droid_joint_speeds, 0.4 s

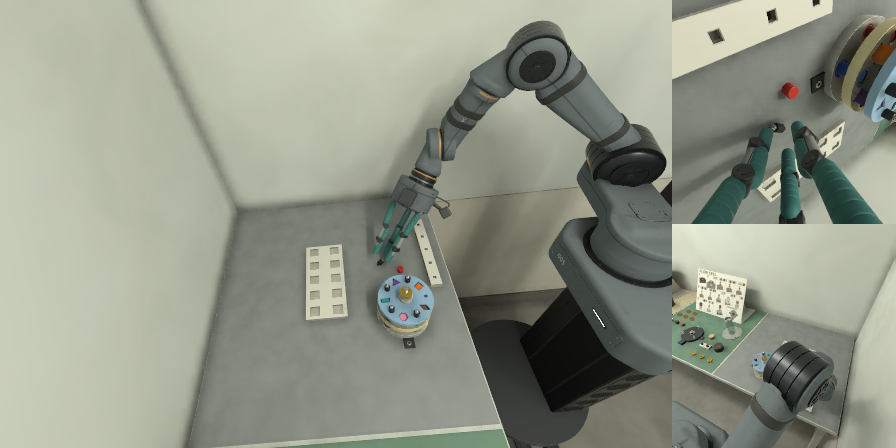R joints 99 -79 43 112 75 40 -132, 505 -152 38, 48 42 -77, -46 87 19, 28. Torso joints 749. Base. Camera 597 338 711, 3 -67 -74, -100 5 -9

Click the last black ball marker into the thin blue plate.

[-0.15, 0.33, 0.04, 0.23, 0.29, 0.35, -0.03, 0.78, -0.012, 0.000, 0.000, 0.000]
